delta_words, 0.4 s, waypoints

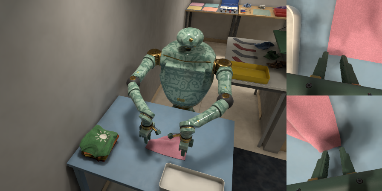R 11 1007 882, 1 100 4, -49 4 -87, 24. L 221 1013 793, 1 100 3, 35 -4 94, 27. Base. Camera 1072, -1 60 80, 100 2 0

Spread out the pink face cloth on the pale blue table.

R left 2 down 48 near 7 tipaway 1 cw 2 L right 2 down 43 near 7 tipaway 1 ccw 3 tipright 1 B500500500
